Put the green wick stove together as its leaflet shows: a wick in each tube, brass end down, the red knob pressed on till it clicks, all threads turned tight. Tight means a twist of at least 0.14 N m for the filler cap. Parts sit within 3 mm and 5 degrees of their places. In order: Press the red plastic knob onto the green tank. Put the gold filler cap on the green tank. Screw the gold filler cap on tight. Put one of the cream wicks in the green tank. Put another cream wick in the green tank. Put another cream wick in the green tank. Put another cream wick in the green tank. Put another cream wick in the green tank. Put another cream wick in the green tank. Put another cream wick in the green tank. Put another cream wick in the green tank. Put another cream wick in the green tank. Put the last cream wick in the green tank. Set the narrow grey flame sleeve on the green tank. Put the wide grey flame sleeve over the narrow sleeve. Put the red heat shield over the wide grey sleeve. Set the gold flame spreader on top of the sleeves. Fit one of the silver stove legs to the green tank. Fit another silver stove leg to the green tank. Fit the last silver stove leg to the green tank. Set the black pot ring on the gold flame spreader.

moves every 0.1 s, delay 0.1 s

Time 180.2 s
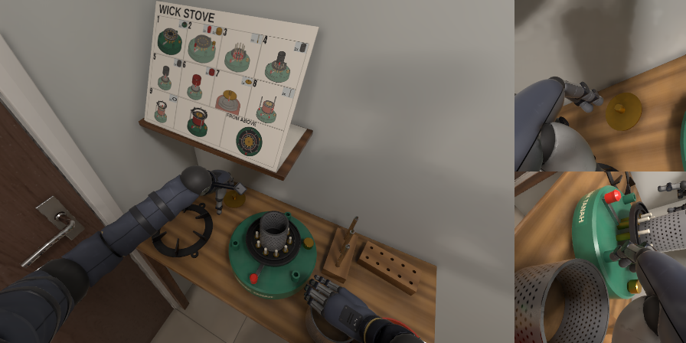C546 R547662292524590536416500554096t515468611i521625612m504626613r487626608l471621588e618603214 L469655375501600502479502402091t515506624i524401625m506400625r490460566l478461559e411610291

L474525541500500500500
L475524538500500500500
L478522534
L485518523500500500500
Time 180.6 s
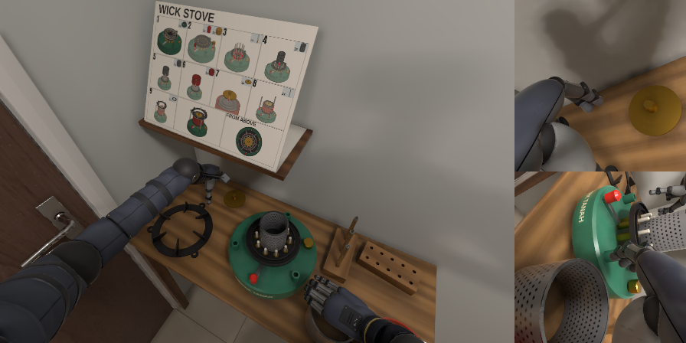C546 R547662292524590536416500554096t515468611i521625612m504626613r487626608l471621588e618602214 L458665392500600500479500402091t515506624i524401625m506400625r490460566l478461559e417606298

L492513513
L497507505
hold
hold
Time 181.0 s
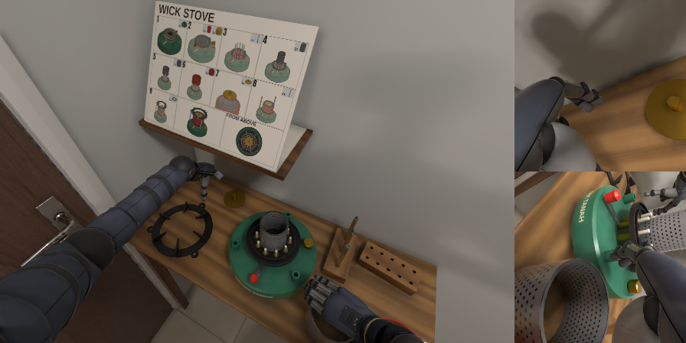C546 R547662292524590536416500554096t515468611i521625612m504626613r487626608l471621588e618602214 L454670397500600500479500402091t515506624i524401625m506400625r490460566l478461559e419605301

hold
hold
Li500499500
Lt500501500i499498500m500499500r500501505l501500501
Lt500503499i498496499m499497500r499499525l502502515
